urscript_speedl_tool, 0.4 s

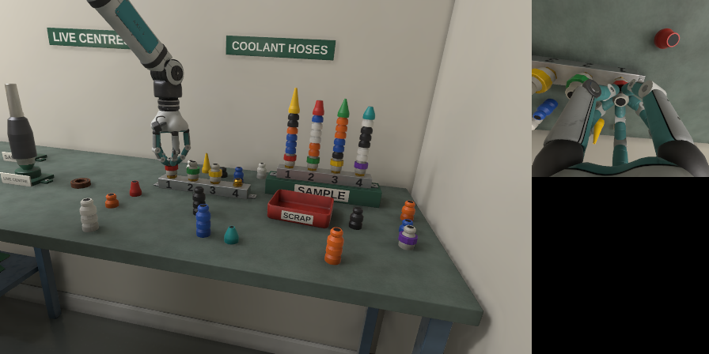R -270 283 917, 0 100 0, -54 0 84, 18, tips 0 -17 146, 16 -5 146, 10 14 146, -10 13 146, -16 -5 146. Base. Camera 1231, 2 33 94, 100 -6 0

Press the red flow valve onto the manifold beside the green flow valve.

speedl(in_tool([0.005, 0.000, 0.043, 0.00, 0.00, 0.00]), a=5)
rq_move(213)
set_thumb([0.000, 0.010, -0.011])
set_index([-0.012, 0.005, -0.020])
set_middle([-0.006, -0.011, -0.020])
set_ring([0.008, -0.012, -0.020])
set_little([0.013, 0.005, -0.020])
set_base([0.000, 0.000, 0.000])
